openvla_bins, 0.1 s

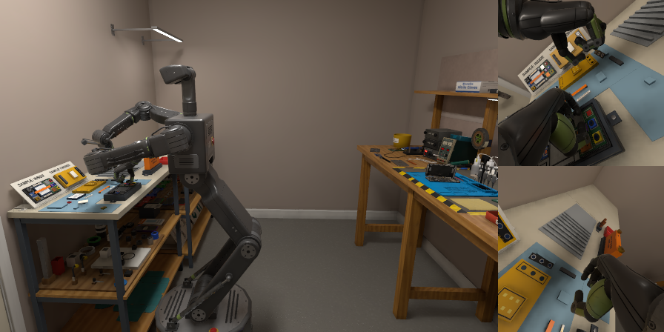R -732 21 1674, 0 97 25, 6 -25 97, 11, tips 18 28 106, 17 65 108, 7 43 74, -10 40 66, -21 39 60. L -634 94 1586, -3 96 26, 100 4 -3, 5, tips 17 -33 104, 18 -62 107, 7 -43 74, -10 -40 66, -21 -39 59. Base. Camera 518, -1 -97 -25

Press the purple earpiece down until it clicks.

128 128 128 128 128 128 29 128 128 128 128 128 128 128 128 128 128 128 128 128 128 128 128 130 128 128 128 128 19 128 128 128 128 128 128 128 128 128 128 128 128 128 128 128 128 128 128
